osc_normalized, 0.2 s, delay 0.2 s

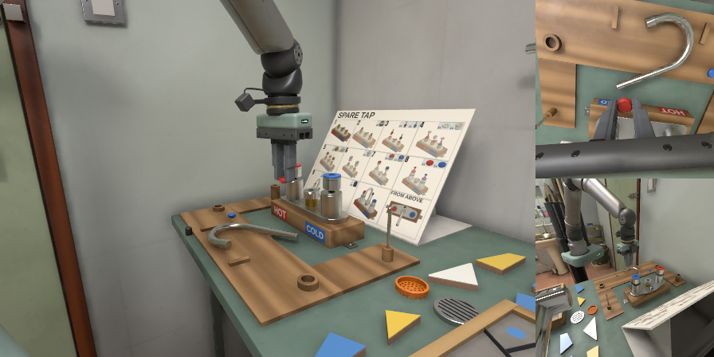R 586 -30 152, 0 0 -100, 24 97 0, 19. Base. Camera 76 -345 285, 80 56 -23, 56 -82 -4

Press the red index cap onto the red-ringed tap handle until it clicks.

[0.262, 0.114, 0.042, 0.000, 0.000, 0.000, 0.82, 0.000, 0.000, 0.000]
